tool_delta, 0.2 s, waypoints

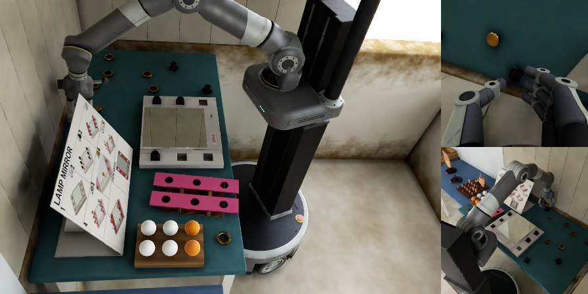R -419 1011 1065, -16 99 5, 36 11 -93, 34, tips 0 -29 176, 30 27 178, 0 28 178, -30 27 178. Base. Camera 1923, 8 73 68, 99 -11 0

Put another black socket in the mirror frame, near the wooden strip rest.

R501500503500499500499t500500500i500500500m500500500r500500500 B500500500
